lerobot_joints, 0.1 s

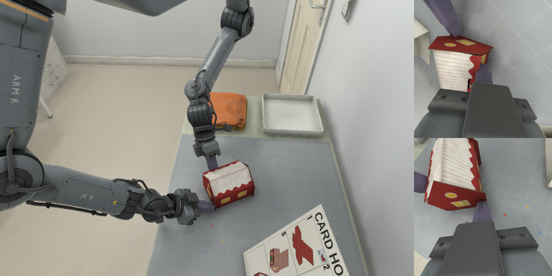R joints 0 43 -83 78 17 10 25, 201 -144 29, 42 65 -64, 84 -54 0, 0. L joints -5 18 -87 84 37 -41 -66, 148 -35 49, 41 -26 -88, -74 47 -48, 0. Torso joints 653. Base. Camera 452 -460 781, -41 54 -73, 82 57 -4
{"right_j1.pos": 0.4, "right_j2.pos": 43.2, "right_j3.pos": -82.7, "right_j4.pos": 78.4, "right_j5.pos": 17.3, "right_j6.pos": 9.9, "right_j7.pos": 25.4, "right_grip.pos": 0, "left_j1.pos": -4.7, "left_j2.pos": 17.6, "left_j3.pos": -87.3, "left_j4.pos": 83.6, "left_j5.pos": 37.1, "left_j6.pos": -41.2, "left_j7.pos": -66.5, "left_grip.pos": 0, "t1.pos": 653.4, "forward.pos": 0.0, "left.pos": 0.0, "turn_left.pos": 0.0}

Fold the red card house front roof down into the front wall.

{"right_j1.pos": 0.5, "right_j2.pos": 43.2, "right_j3.pos": -82.7, "right_j4.pos": 78.4, "right_j5.pos": 17.1, "right_j6.pos": 9.7, "right_j7.pos": 25.4, "right_grip.pos": 0, "left_j1.pos": -4.6, "left_j2.pos": 17.3, "left_j3.pos": -87.6, "left_j4.pos": 82.4, "left_j5.pos": 37.6, "left_j6.pos": -39.9, "left_j7.pos": -66.4, "left_grip.pos": 0, "t1.pos": 653.3, "forward.pos": 0.1, "left.pos": 0.1, "turn_left.pos": 0.0}
